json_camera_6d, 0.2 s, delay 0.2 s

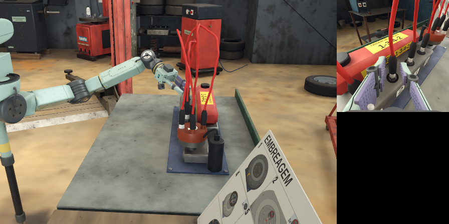R 63 -93 1373, 62 61 -49, -74 24 -62, 29. Base. Camera 573, 1 -93 -38
{"arm": {"position": [0.063, -0.093, 1.373], "rotation": [0.262, -0.750, -0.607, -0.743, 0.245, -0.623], "gripper": 0.029}, "base": [0.000, 0.000, 0.000]}

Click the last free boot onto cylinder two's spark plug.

{"arm": {"position": [0.007, -0.128, 1.392], "rotation": [0.263, -0.750, -0.607, -0.743, 0.243, -0.623], "gripper": 0.045}, "base": [0.000, 0.000, 0.000]}
